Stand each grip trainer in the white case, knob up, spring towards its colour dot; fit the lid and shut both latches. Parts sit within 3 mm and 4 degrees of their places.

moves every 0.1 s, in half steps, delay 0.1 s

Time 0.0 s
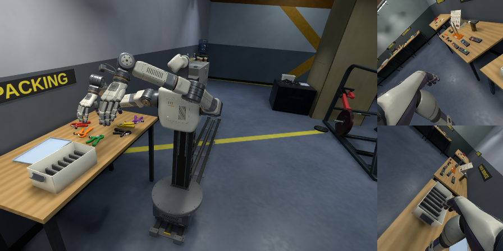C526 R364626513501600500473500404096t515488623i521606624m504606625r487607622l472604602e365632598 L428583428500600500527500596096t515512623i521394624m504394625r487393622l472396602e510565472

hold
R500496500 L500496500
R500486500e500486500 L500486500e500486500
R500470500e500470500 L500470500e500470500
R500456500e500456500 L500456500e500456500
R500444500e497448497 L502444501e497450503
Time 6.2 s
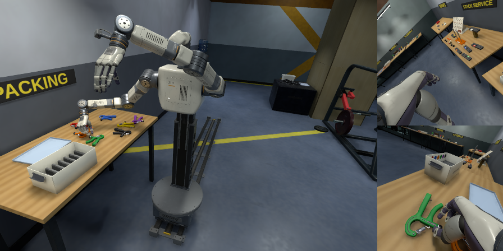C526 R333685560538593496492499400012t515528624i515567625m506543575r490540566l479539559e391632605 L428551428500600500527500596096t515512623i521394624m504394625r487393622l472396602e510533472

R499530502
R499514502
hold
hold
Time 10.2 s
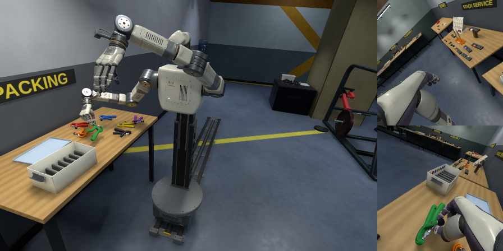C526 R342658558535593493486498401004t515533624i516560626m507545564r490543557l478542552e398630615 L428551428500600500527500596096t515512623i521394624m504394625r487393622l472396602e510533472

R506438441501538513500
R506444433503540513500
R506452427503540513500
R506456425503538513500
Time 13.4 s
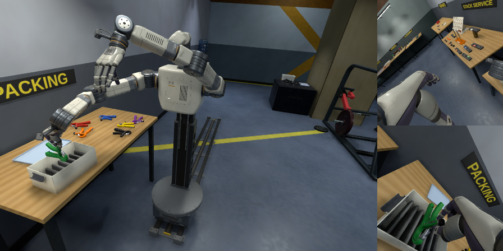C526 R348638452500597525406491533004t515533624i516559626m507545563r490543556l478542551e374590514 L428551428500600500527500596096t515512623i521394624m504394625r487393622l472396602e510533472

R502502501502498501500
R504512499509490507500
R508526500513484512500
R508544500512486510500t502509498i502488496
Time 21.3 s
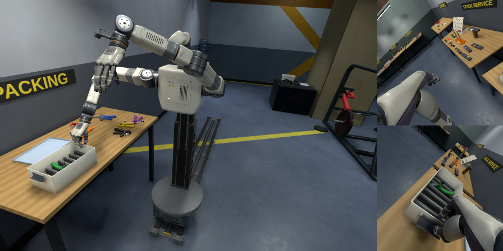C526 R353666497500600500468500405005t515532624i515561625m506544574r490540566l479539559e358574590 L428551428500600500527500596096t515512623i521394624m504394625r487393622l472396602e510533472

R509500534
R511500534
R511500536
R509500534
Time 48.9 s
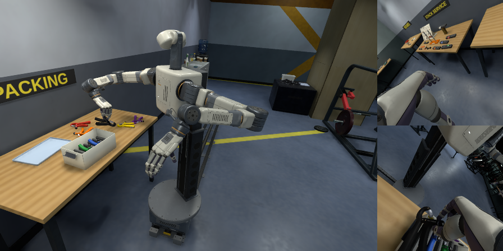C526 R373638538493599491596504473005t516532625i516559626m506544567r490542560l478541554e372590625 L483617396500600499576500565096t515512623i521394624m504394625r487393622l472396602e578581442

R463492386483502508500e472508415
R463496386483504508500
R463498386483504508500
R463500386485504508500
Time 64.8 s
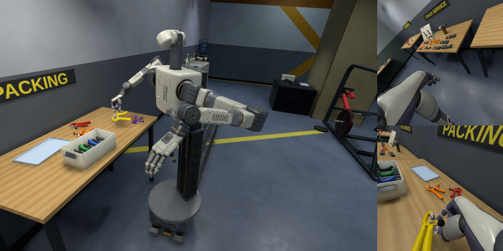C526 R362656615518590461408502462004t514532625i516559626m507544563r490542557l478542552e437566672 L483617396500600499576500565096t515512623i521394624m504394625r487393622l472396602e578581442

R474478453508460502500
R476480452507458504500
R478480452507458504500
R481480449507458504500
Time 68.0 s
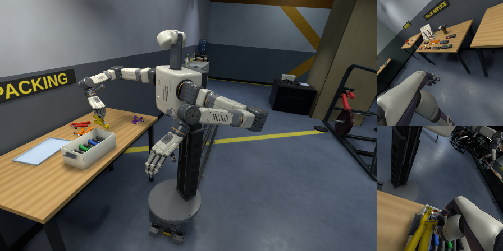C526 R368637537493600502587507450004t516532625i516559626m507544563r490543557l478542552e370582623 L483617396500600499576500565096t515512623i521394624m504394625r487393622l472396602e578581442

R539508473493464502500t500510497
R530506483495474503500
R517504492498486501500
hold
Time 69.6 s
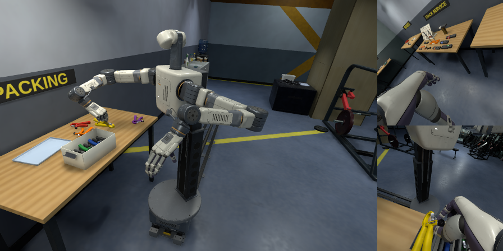C526 R374639533509590543594506468004t514532625i516559626m506544566r490542558l479541553e363584594 L483617396500600499576500565096t515512623i521394624m504394625r487393622l472396602e578581442

R499502498516500496500e499496475
hold
R500498500
R502498501500500500500
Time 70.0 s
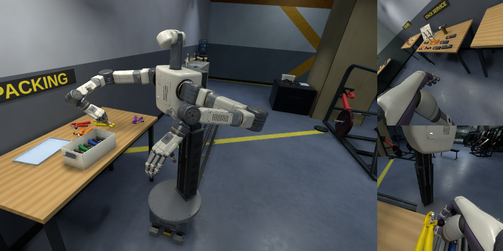C526 R374639533511586549594507468004t514532625i516559626m506544566r490542558l479541553e363584591 L483617396500600499576500565096t515512623i521394624m504394625r487393622l472396602e578581442

hold
R500500500
Rt503507498m500500501r500500501l500500501
R499496502493500502500t503512496i501490497
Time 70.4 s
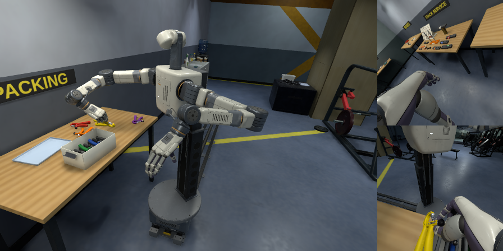C526 R374639533511586549595507468004t514532625i516559626m506544566r490542558l479541553e363584591 L483617396500600499576500565096t515512623i521394624m504394625r487393622l472396602e578581442

R499488504480502505500t503513496i501489497m500500499r500500499l500501499
R501482504469504508500m500501497r500501498
R500480506464504509500i502488496l500501498
R500482506462504510500r500501498
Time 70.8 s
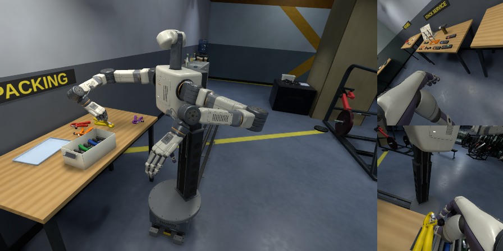C526 R374636533508594534594505465004t515533624i516559626m506545564r490543557l478542552e364583600 L483617396500600499576500565096t515512623i521394624m504394625r487393622l472396602e578581442

R500486506462504510500
R501494504462506510500
R498504506462504510500
R498512506464504511500
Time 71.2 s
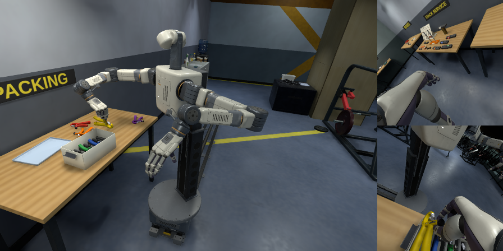C526 R373635533502600508592502462004t516533624i516559626m506545563r490543556l478542551e367583613 L483617396500600499576500565096t515512623i521394624m504394625r487393622l472396602e578581442

R500516508464504511500
R502516509464504511500
R500514508464504511500
R500512506473504509500
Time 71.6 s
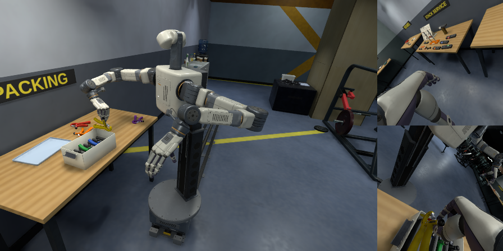C526 R373638533495599487591499459004t516533624i516559626m506545563r490543556l478542551e370584623 L483617396500600499576500565096t515512623i521394624m504394625r487393622l472396602e578581442

hold
hold
hold
hold
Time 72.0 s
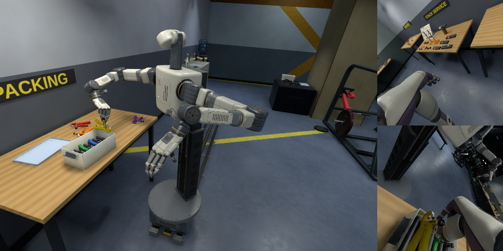C526 R373639534492597478591498458004t516533624i516559626m506545563r490543556l478542551e374585629 L483616396500600499576500565096t515512623i521394624m504394625r487393622l472396602e578581442

R504512499499490504500e496498493
R509526498498482506500e493502488
R507544498498484506500
R502556499
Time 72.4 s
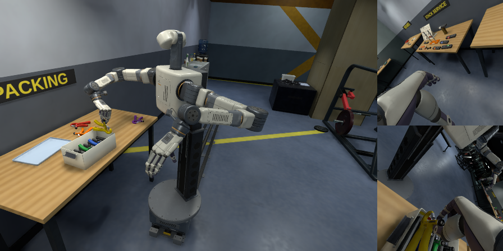C526 R374642533492597477594500465004t516533624i516559626m506545563r490543556l478542551e373585628 L483617397500600499576500565096t515512623i521394624m504394625r487393622l472396602e578581442

R498564501
R499562502
R499554502t500512496m500500499
R500546500
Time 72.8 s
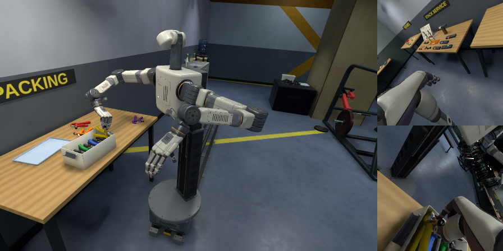C526 R374656533491597477594500466004t516533624i516559626m506545563r490543556l478542551e373590626 L483616396500600499576500565096t515512623i521394624m504394625r487393622l472396602e578581442

R500544500
R500546500
R500544500e498512491
R500542500e498510491
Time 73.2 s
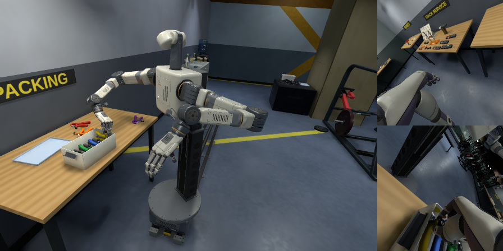C526 R374664533491597477594500466004t516533624i516559626m506545563r490543556l478542551e373593624 L483617396500600499576500565096t515512623i521394624m504394625r487393622l472396602e578581442

R500532500e498508491
R502522501
R500512500t499512497
hold
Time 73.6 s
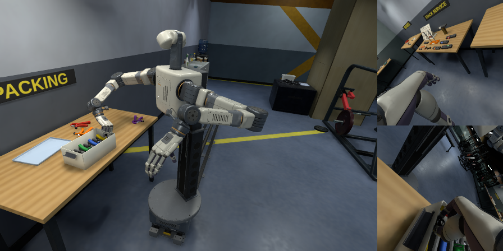C526 R374669533491597477594500466004t516533624i516559626m506545563r490543556l478542551e372594623 L483617396500600499576500565096t515512623i521394624m504394625r487393622l472396602e578581442

R500500500
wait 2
Rt499506498i501494498
Rt500499500i500499500
Rt500498500i500502500
Rt500496500i499504500
Rt500495500i500506500m500500502r500499502l500499501
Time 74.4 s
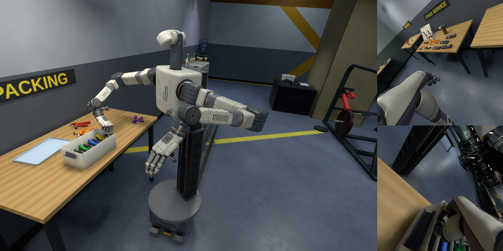C526 R374669533491597477594501466006t516531625i515560626m506545563r490543556l478542551e373594623 L483617396500600499576500565096t515512623i521394624m504394625r487393622l472396602e578581442

Rt499497500i499505500m500497504r500500504l501498505
Rt499500500i500502500m500499505r500499504l500499503
Rm500499508l501498503
R500488500r500497504l501498503
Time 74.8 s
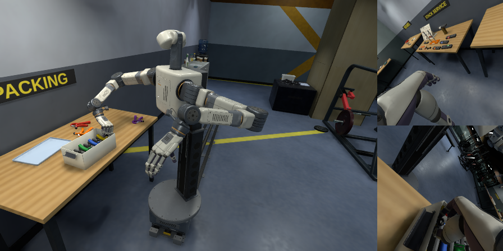C526 R374669533491597477594501466012t515528625i515566626m507543567r490542560l478540555e372594623 L483617396500600499576500565096t515512623i521394624m504394625r487393622l472396602e578581442

R500466500m500500505r500498504
R493442502500504500500l500500502
R483422510501512498500m500500502r500500502l500500501
R461426520502524499500r500500502l500500501
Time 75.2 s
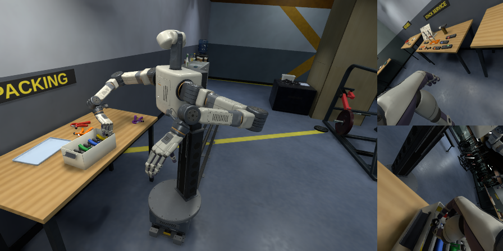C526 R373664533491597477594501466011t515529625i515566626m507543573r490540564l479538558e373592624 L483617396500600499576500565096t515512623i521394624m504394625r487393622l472396602e578581442

R437448532503532497500l500500501
R420474540505538497500t500496500i500504500
R411494544505542497500l500501501e513484527
R410504546505542497500e511484522
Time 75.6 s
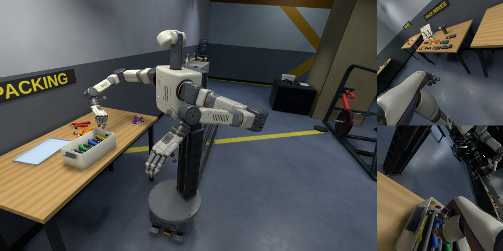C526 R363653539488597481586500448012t515528625i515566626m507543574r490540566l478538559e375588631 L483617396500600499576500565096t515512623i521394624m504394625r487393622l472396602e578581442

R410510546503542497500
R410514546503542497500
R411520544503542497500
R413524544503542497500
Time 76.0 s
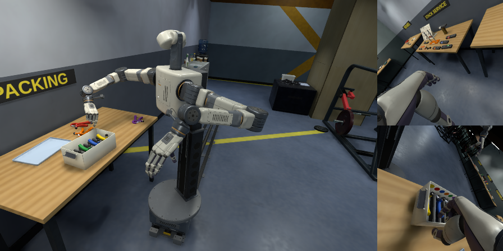C526 R343655549486598488565500424016t515525625i515569626m507543574r490540566l478539560e377586634 L483617396500600499576500565096t515512623i521394624m504394625r487393622l472396602e578581442

R413526544503542497500
R413528544502542499500
R413532542503542497500
R414536540503542497500
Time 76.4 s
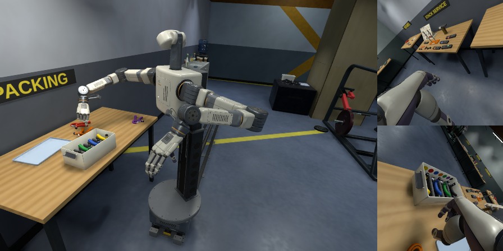C526 R328659556486599493544500410016t515525625i515569626m507543574r490540566l478539560e377588634 L483617396500600499576500565096t515512623i521394624m504394625r487393622l472396602e578581442

R416540541503540497500e487512473
R418544542503542497500
R420548540503540497500
R432550535501538496500
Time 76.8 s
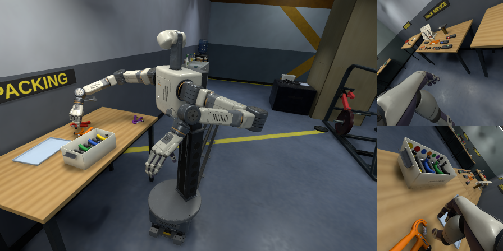C526 R310668565488599499514500401016t515525625i515569626m507543574r490540566l478539560e374592627 L483617396500600499576500565096t515512623i521394624m504394625r487393622l472396602e578581442

R449544525501530498500
R469532516500520500500
R486516506
hold
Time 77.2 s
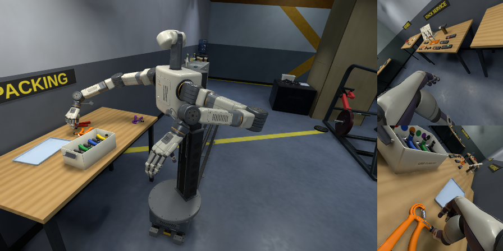C526 R301676570490600501496500400016t515525625i515569626m507543574r490540566l478539560e372596622 L483617396500600499576500565096t515512623i521394624m504394625r487393622l472396602e578581442

R500500500
hold
R499504502t500502500i500497500
R500522500
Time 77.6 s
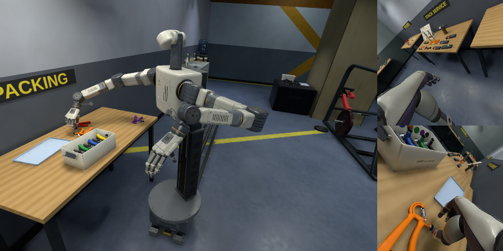C526 R301676570490599501496500400016t515525625i515569626m507543574r490540566l478539560e372596622 L483617396500600499576500565096t515512623i521394624m504394625r487393622l472396602e578581442

R500540500
R502554501
R499556502
R500546500502500501500
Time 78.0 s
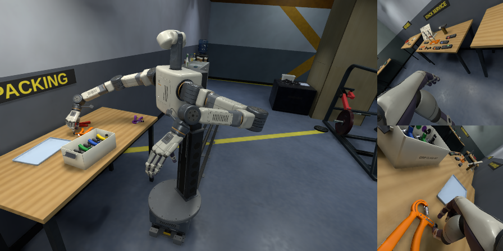C526 R301683570490599501496501400013t515527625i515567626m507543574r490540566l478539560e372602617 L483617396500600499576500565096t515512623i521394624m504394625r487393622l472396602e578581442

R500530500
R500512500
hold
hold
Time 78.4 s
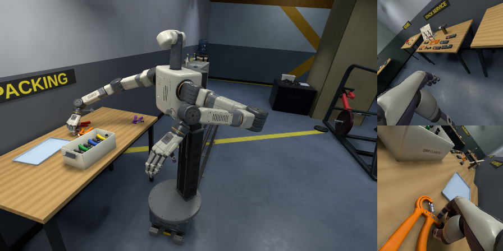C526 R300688570489599502496501400013t515527625i515567626m507543574r490540566l478539560e372604615 L483617396500600499576500565096t515512623i521394624m504394625r487393622l472396602e578581442

R500504500500500500500t500506500i500493500
hold
Rt500506499i501492499
Rt500506499i501491499
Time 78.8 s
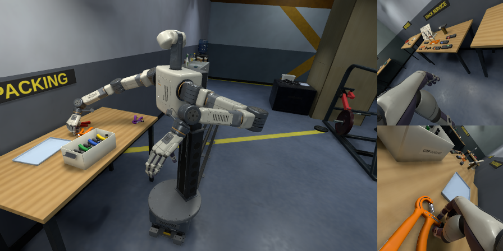C526 R300688570489599501496501400006t515531625i515562626m507543574r490540566l478539560e372604615 L483617396500600499576500565096t515512623i521394624m504394625r487393622l472396602e578581442

Rt500505500i501495500
Rt500503499i501494498m500500499
Rt501507497i502490496m500500497r500500497l501500497
hold
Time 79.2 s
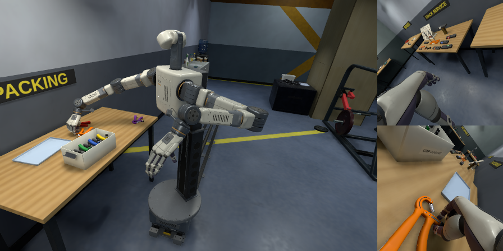C526 R300688570489599501496501400004t515533625i516560626m507543574r490540566l478539560e373604615 L483617396500600499576500565096t515512623i521394624m504394625r487393622l472396602e578581442

Rt501510497i502490497m500500497r500500497
Rt500510498m500500497r500500497l500500498
Rt500509498m500500497r500500497l500500498
hold
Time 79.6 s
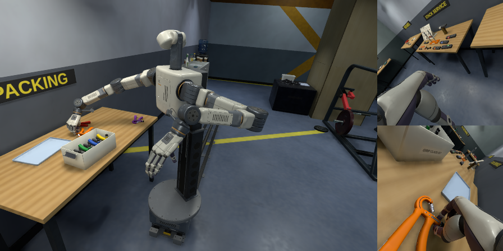C526 R300688570489599501496501400003t516533624i516559626m507543570r490540562l479539556e373604615 L483617396500600499576500565096t515512623i521394624m504394625r487393622l472396602e578581442

Ri501490497m500500497r500500497l501501498
hold
R504492501501498496500t500508498i501491498m500500497r500501498l500501498
R510468501501498490500t500507498i501492498m500501498
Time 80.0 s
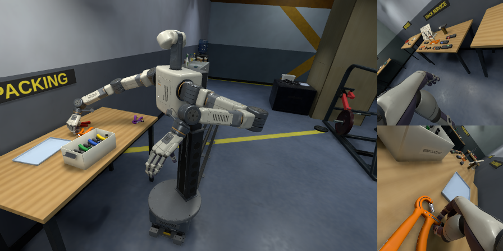C526 R301688570490599501496501400003t515533624i516559626m507544566r491540558l479540553e372604615 L483617396500600499576500565096t515512623i521394624m504394625r487393622l472396602e578581442

R517444499500498485500r499502500e494460521
R525430499500500484500t501505499i501494498m500500501l500500501
R532422498499500481500r500501501
R534414499498500477500m500500502r500500502
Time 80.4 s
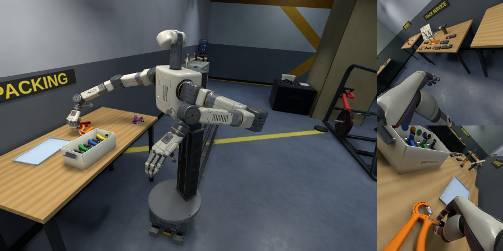C526 R306676570500600502497502400005t516532625i516559626m507544566r490542559l478541553e372596621 L483617396500600499576500565096t515512623i521394624m504394625r487393622l472396602e578581442

R523418498498500477500l501500501
R511430499499500481500
R502454499501500488500
R500476500
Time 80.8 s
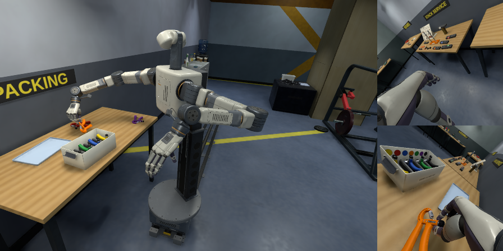C526 R309663570512599501497501400005t516531625i516559626m507544567r490542560l479541554e372592623 L483617396500600499576500565096t515512623i521394624m504394625r487393622l472396602e578581442

hold
hold
hold
R507480491499492504500t501510497i501493498
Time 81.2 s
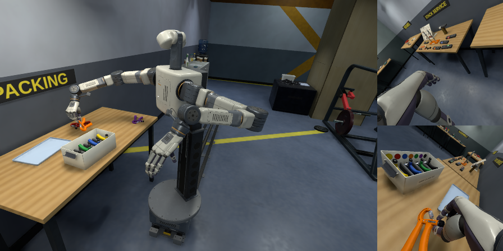C526 R309662570513599501497502400005t516531625i516559626m507544567r490542560l479541554e372591623 L483617396500600499576500565096t515512623i521394624m504394625r487393622l472396602e578581442

R517458482499482510500t501511497m500500499r500500499l500500499
R532440467498472516500r500500498e508466529
R544440454499468518500t500509498i501492498m500500498r500501498
R551446444497466520500l500500499
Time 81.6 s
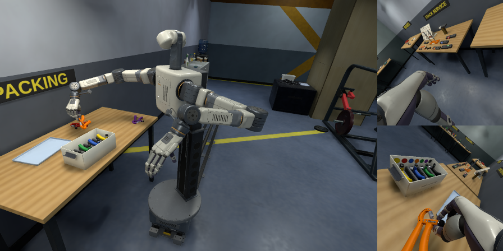C526 R313654566506600502510501400004t516532625i516559626m507544566r490542559l479541554e373587626 L483616396500600499576500565096t515512623i521394624m504394625r487393622l472396602e578581442

R556454441497466520500r500501499
R556460439495466519500
R559464437493466519500
R559468436491466518500
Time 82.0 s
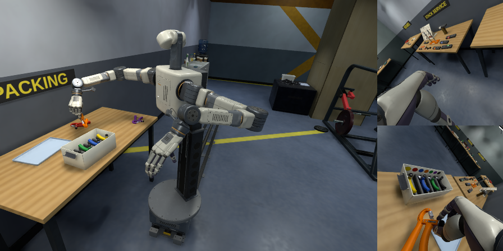C526 R324644553490600498535501406004t515532625i516559626m507544565r490543558l478541553e375583631 L483617396500600499576500565096t515512623i521394624m504394625r487393622l472396602e578581442

R559472436491466518500e498490499
R559476436489466518500
R559480436489466518500
R562482434487464515500
